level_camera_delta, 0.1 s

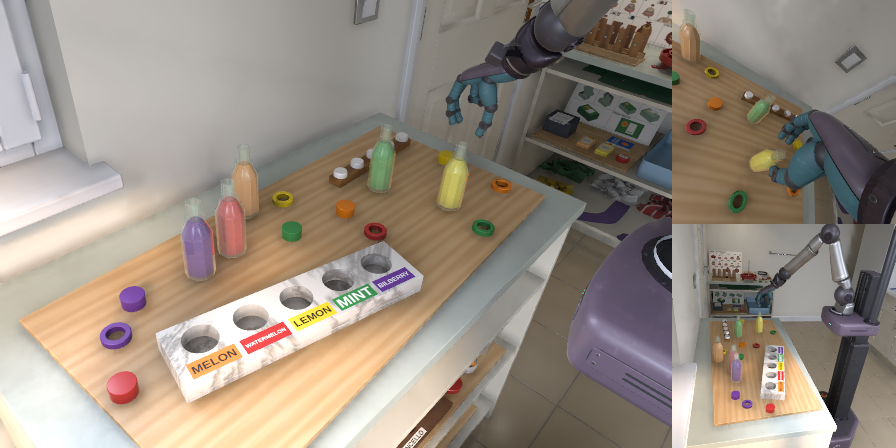R 273 428 896, 0 100 -1, -59 1 81, 43, tips 15 18 124, 24 76 126, 6 76 125, -10 40 66, -21 39 59. Base. Camera 1491, 4 60 80, 100 -7 0

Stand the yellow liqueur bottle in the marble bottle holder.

R507515524500507500501t500500500i500500500m500500500r500500499l500500500 B500500500
